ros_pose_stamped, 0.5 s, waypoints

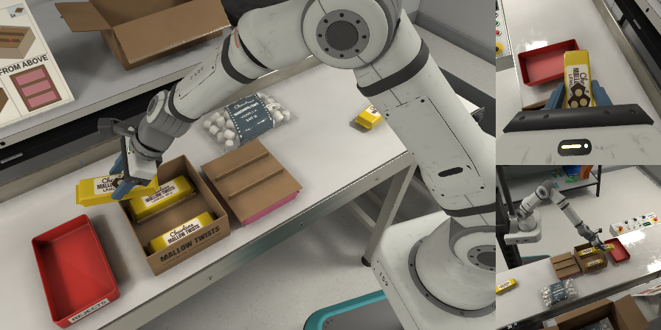R 641 -366 169, 66 -9 -75, -2 -99 11, 51. Base. Camera 485 198 784, -15 -64 -75, -96 28 -5
pose: {position: {x: 0.6414, y: -0.3660, z: 0.1691}, orientation: {x: 0.935, y: 0.011, z: 0.351, w: 0.054}}
gripper: {position: 0.0515}
base: {forward: 0.0000, left: 0.0000, turn_left: 0.000}

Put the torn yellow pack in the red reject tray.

pose: {position: {x: 0.7348, y: -0.3764, z: 0.1859}, orientation: {x: 0.871, y: -0.264, z: 0.372, w: 0.183}}
gripper: {position: 0.0481}
base: {forward: -0.0001, left: 0.0000, turn_left: 0.000}
